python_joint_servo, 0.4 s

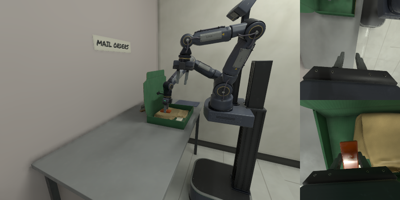R joints -27 70 14 76 -43 51 63, 483 116 103, 8 0 -100, 4 -100 1, 49. L joints 4 -16 -15 106 -21 78 -107, 285 401 402, 9 0 -100, -100 -1 -9, 35. Torso joints 585. Base. Camera 89 1211 520, 43 -86 -27, -90 -44 -2
right.servo_j([-0.475, 1.227, 0.239, 1.321, -0.758, 0.895, 1.091])
right.gripper.move(0.049)
left.servo_j([0.075, -0.277, -0.264, 1.850, -0.375, 1.362, -1.875])
left.gripper.move(0.035)
torso.move(0.585)
base.move(0.000, 0.000, 0.000)

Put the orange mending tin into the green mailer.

right.servo_j([-0.489, 1.416, 0.229, 1.051, -0.736, 0.940, 1.045])
right.gripper.move(0.039)
left.servo_j([0.075, -0.277, -0.264, 1.850, -0.375, 1.363, -1.874])
